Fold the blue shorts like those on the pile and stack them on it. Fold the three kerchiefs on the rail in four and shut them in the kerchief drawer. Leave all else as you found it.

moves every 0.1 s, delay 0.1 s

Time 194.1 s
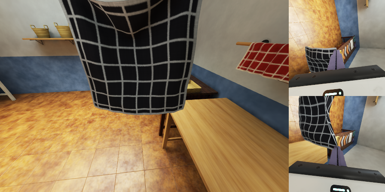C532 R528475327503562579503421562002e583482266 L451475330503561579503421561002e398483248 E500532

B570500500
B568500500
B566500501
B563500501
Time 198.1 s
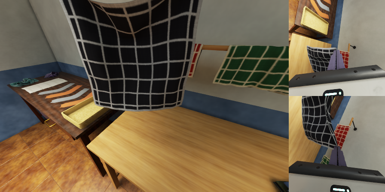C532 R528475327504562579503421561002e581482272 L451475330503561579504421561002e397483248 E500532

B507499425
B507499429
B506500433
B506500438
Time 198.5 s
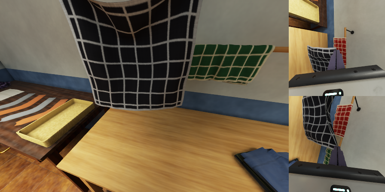C532 R528475327504562579503421561002e581482271 L451475330503561579503421561002e397483249 E500532

B506500443
B505500448
B504500453
L499500499 B504499459
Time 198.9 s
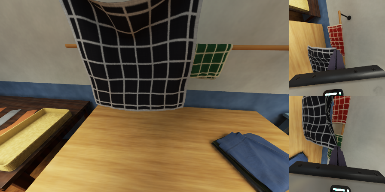C532 R528475327504562579503421561002e582482271 L451475330503561579503421561002e398483250 E500532

B503499465
R499500500 B503500472
B502500479
B501500486
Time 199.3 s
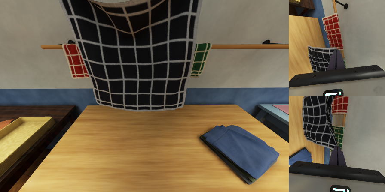C532 R528475327504562579503421561002e582482270 L451475330503561579503421561002e398483251 E500532

R499500500 L499500499 B501500493
hold
hold
hold
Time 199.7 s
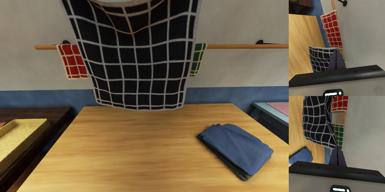C532 R528475327504561579503421561002e583482270 L451475330503561579503421561002e398483252 E500532

hold
L500500500
hold
hold
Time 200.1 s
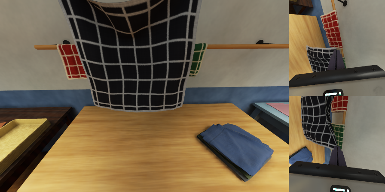C532 R528475327504562579503421561002e582482270 L450475330503561579503421561002e398483252 E500532

hold
hold
hold
hold
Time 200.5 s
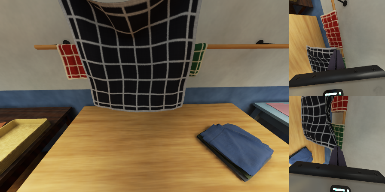C532 R528475327504562579503421561002e583482270 L450475330503561579503421561002e398484252 E500532

hold
hold
hold
hold
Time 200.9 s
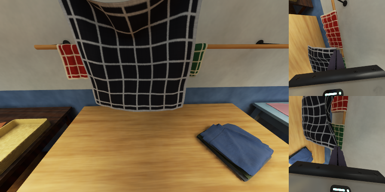C532 R528475327504562579503421561002e583482270 L450475330503561579503421561002e398484252 E500532

hold
hold
hold
hold
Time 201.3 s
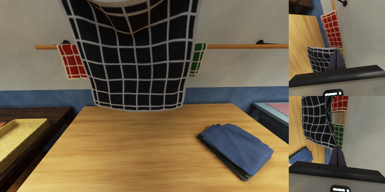C532 R528475327504562579503421561002e583482270 L450475330503561579503421561002e398484252 E500532

hold
R501507499498500500500e504500497 L500507497498500500500
R501514497496499500500e509499494 L500514494496499500500
R502522495495498500500e514500492 L500522491494499500500
R503528494493498501500e517501491 L500528488493499500500
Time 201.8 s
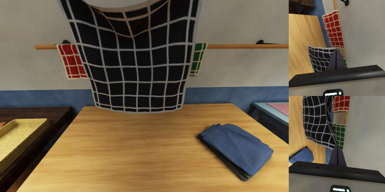C532 R528478326504564577502423564002e584482268 L450478329503563577502423563002e397484252 E500532

R504531494491498501500e516501490 L500532487492498501500
R503532493491498500500e515501491 L500532488491498501500
R503532493492498500500e513504497 L501532488491498500500
R503532493491498501500e512508503 L501532488491498500500
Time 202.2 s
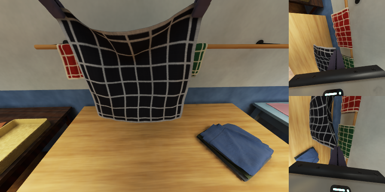C532 R530491324501572570501430572002e591482265 L451491324501571570501430571002e394486252 E500532

R503532493491498501500 L501532489491498500500
R503532493491498500500 L501532489491499500500
R502532492491498500500 L501531489492499500500
R502531492492498500500 L501531490492498500500
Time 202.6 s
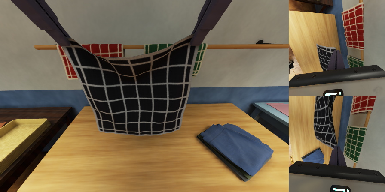C532 R531505321499580560499440580002e597487267 L451505319499580560499440580002e392489253 E500532

R502531492493499500500 L502531490492498500500e496505502
R503531492493500500500 L503532490493499500500e495506501
R502531492494500500500 L503531491494500500500e494508502
R502531492495500500500 L503531491495500500500e494509503
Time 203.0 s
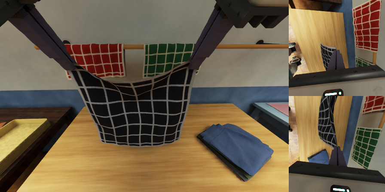C532 R532519317498586551497449586002e601492269 L452519314498586551497448586002e390492254 E500532

R503531492495500500500e509509501 L503531492495500500500e494508503
R503531491494500500500 L503531492494501500500
R502531491494500500500 L502531492494500499500
R502532492495500500500 L502531492495500499500
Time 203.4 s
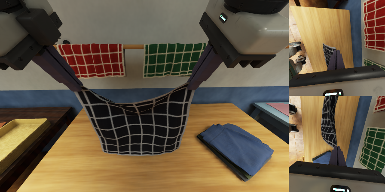C532 R533533313498589545497455589002e604496271 L453533311498589545497455589002e387496256 E500532

R502531493495500500500 L502531492495500500500
R502531493495500500500 L502531493495500500500e497507504
R502531493495500500500 L501531494495500500500e497507504
R501531494496500500500 L501531495496500500500e497508505
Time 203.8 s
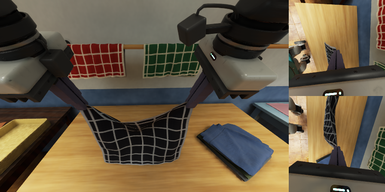C532 R534547310499592538497462592002e607501273 L454547307498592538497462592002e385500258 E500532

R500532496 L501532496e496510505
R501531497499500500500 L501530497499500500500e496509504
R500524498 L500524498
R500517499 L500517499
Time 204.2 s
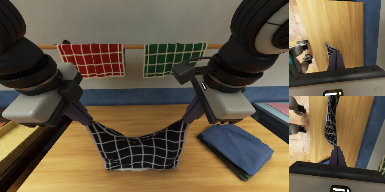C532 R535560308499594535497465594002e609506275 L455560305498594535497465594002e384503260 E500532

R500509499 L500509499
hold
hold
L500500500
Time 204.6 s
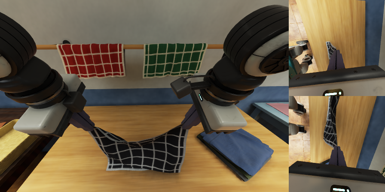C532 R534565308499594535497465594002e610508275 L455565305498594535497465594002e384505261 E500532

hold
hold
hold
hold
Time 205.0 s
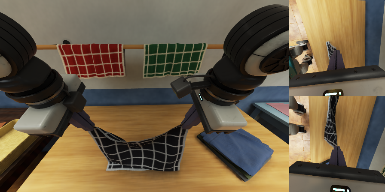C532 R535565308499594535497465594002e610508275 L455565305498594535497465594002e384505261 E500532

hold
hold
hold
hold
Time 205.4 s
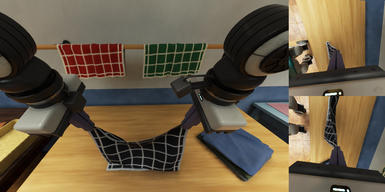C532 R534565308499594535497465594002e610508275 L455565305498594535497465594002e384505261 E500532

hold
hold
hold
hold
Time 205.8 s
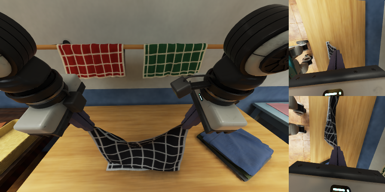C532 R534565308499594535497465594002e610508275 L455565305498594535497465594002e384505261 E500532

hold
hold
hold
R500500504 L500500504
R500500509e498499501 L499500508
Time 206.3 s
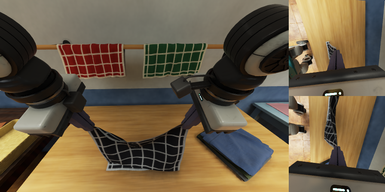C532 R534565308499594535497465594002e610508275 L455565305498594535497465594002e384505261 E500532

R499501513e497499502 L499501513
R499500516501499500500e497501503 L500501517501500499500
R500501518e497502504 L500500518
R500501518501500500500 L499500518501500500500
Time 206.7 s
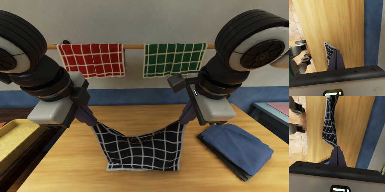C532 R534565314498594535496465594002e609508276 L454565311499594535496465594002e384506263 E500532

R500501518 L499502518
R499501518501500500500 L500502518501500500500
R499502518 L500502518
R500502518501500500500 L500502517501500500500
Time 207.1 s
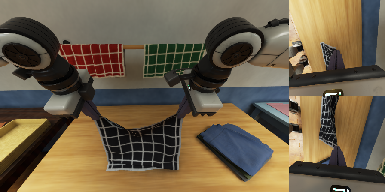C532 R534566322499593536496464593002e607510278 L454566319499593536497464593002e385507265 E500532

R500502518501500500500 L499502518
R499503518502500500500 L499502518501500500500e504500504
R499504518 L500504517502500500500e503500503
R500506517502500500500 L500505517503500500500e502502504
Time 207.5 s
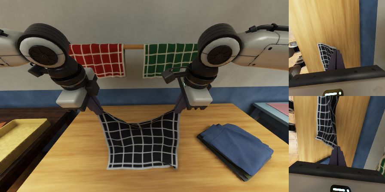C532 R533567330499593537496462593002e606511281 L454567327499593537497463593002e387508268 E500532

R500508516503500500500 L500508516502500500500
R500510515 L500510515502500500500
R500511514502500500500 L500512514502500500500
R499512513502500500500 L499512513503500500500
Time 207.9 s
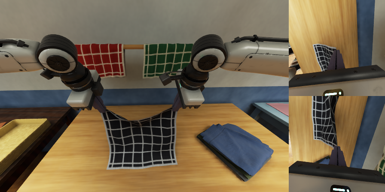C532 R533571337499592540496460592002e604513283 L453571334499592540497460591002e388509270 E500532

R499513512502500500500 L500513512
R500514511502500500500e500504502 L500513512502500500500
R500513512502500500500 L500514512502500500500
R499513512502500501500 L499514511502500500500
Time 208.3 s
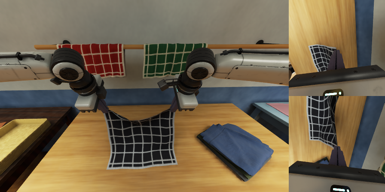C532 R533577342499590543496457590002e604516285 L453577340498590543497457590002e389512273 E500532

R500514512502500500500 L500513512502500500500
R500513512503500500500 L500513512502500500500
R500513512 L500513512502500500500
R500513512502500500500 L500513512502500500500e502503504
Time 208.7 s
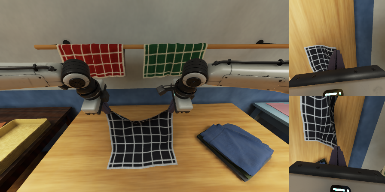C532 R533583348499589546497454589002e603519286 L453583345498589546497454589002e390515275 E500532

R500512513503500500500 L500513513502500500500
R499512513 L500512513503500500500
R500512513502500500500 L500512513503500500500
R500512513503500500500 L500512513503500499500
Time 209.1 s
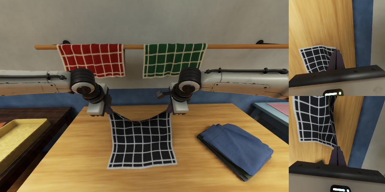C532 R533588353499587548497452587002e601522288 L453588350498587549497451587002e391517278 E500532

R500513512503500500500 L500512513
R499513512503499500500 L500512513503501500500
R500512513503500500500 L499513513
R500512513503500501500 L499513512503500500500
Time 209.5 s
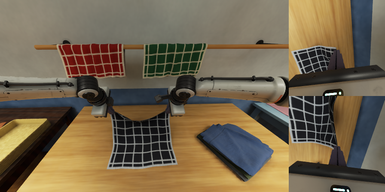C532 R532594359498585552496448585002e600526290 L453594356499585552497448585002e392520280 E500532

R500513513 L499512513
R500512513502500500500e494503504 L500512513503500500500
R499512513503500500500 L500512513503500500500
R499511513504500500500 L500512513503500500500
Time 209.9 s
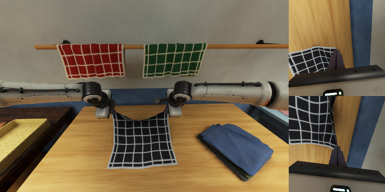C532 R532599365498584555497445583002e598528292 L453599362499584555497445583002e394524282 E500532

R500512513504500500500 L500512513504500500500e505505505
R500512514504500500500 L500512513504500500500
R500512513503500500500 L500512513504500500500
R500512513503500500500 L500512513503500500500
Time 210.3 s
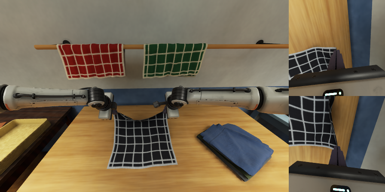C532 R532605371498581559497441581002e596532293 L453605368499581559497441581002e396526285 E500532

R499512513504500500500 L500512513503500500500
R500511513504500500500 L499511513504500500500
R500509510503500500500 L500510510503500500500
R500507507502500501500 L500507507502500500500
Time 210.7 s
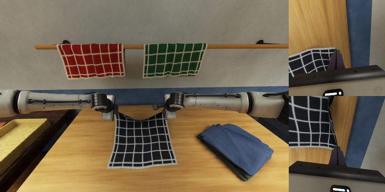C532 R532610376498578563497437578002e594536295 L452610373498578563497437578002e398531287 E500532

R500504504 L500503504
R500501501501500500500 L500500502501500500500
hold
L500500499
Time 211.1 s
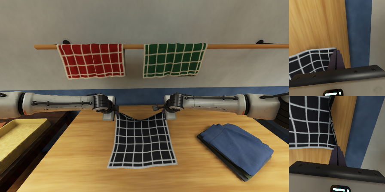C532 R532611378498577564497436577002e594538295 L452611375498577564497436577002e399532288 E500532

hold
hold
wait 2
R502498497 L499498497
R504497494 L499497493
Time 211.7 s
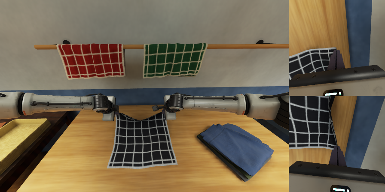C532 R532611377498577564497436577002e594537295 L452611374498577564497436577002e399532288 E500532

R506495491500499500500 L499495488501499500500
R507495487 L499495485
R508495486 L499495484500499501500
R507496485 L499496483e494495495
